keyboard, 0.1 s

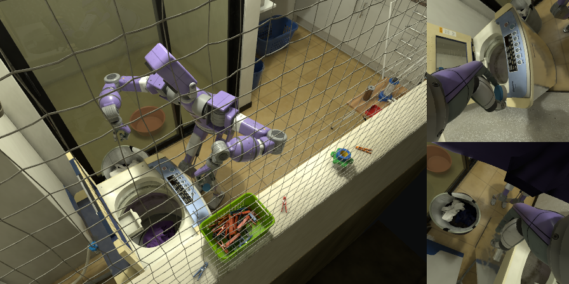R -566 1331 1068, -44 84 -31, 73 53 43, 9, tips 15 30 124, 16 65 125, 7 43 74, -10 40 66. L -60 1244 702, 12 84 -53, 91 -30 -27, 22, tips 14 -21 124, 16 -70 125, 6 -45 63, -10 -43 56. Base. Camera 2300, -2 79 62, 100 2 0

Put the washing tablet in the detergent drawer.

R> x1 L> a22 f7 s4 e2 j1 x15
